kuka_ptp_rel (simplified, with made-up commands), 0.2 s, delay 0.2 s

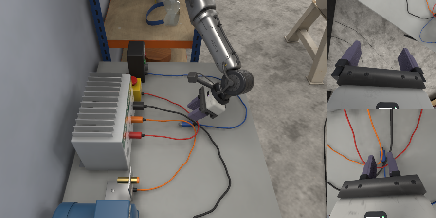R joints -33 31 -19 106 -19 -86 -53, 137 -406 961, -1 -62 -78, -100 1 0, 30. L joints 71 17 -80 103 -112 79 11, 479 -54 1308, 11 -30 -95, -95 -32 -1, 94. Torso joints 694. Camera 623 -511 1569, -63 1 -78, 0 100 1

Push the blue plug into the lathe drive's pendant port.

R: PTP_REL {A1 -0.67, A2 1.25, A3 0.99, A4 -1.03, A5 1.10, A6 1.96, A7 0.23}
R: GRIP(6.6)
